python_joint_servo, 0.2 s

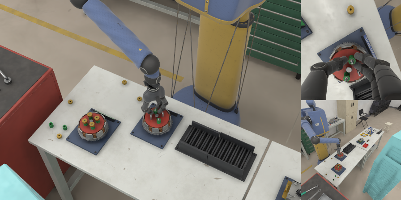R joints 85 11 -115 102 -65 -9 22, 614 77 99, -2 0 -100, -92 39 2, 17, tips 0 -20 176, 15 19 178, -15 19 178. Torso joints 903. Base. Camera 1534 888 1749, -46 -41 -79, -65 76 -3
arm.servo_j([1.480, 0.190, -2.014, 1.776, -1.137, -0.159, 0.392])
arm.gripper.move(0.017)
arm.move_thumb(0.000, -0.020, 0.176)
arm.move_index(0.015, 0.019, 0.178)
arm.move_middle(-0.015, 0.019, 0.178)
torso.move(0.903)
base.move(0.000, 0.000, 0.000)

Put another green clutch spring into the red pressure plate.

arm.gripper.move(0.024)
arm.move_thumb(0.000, -0.024, 0.176)
arm.move_index(0.015, 0.023, 0.178)
arm.move_middle(-0.015, 0.023, 0.178)
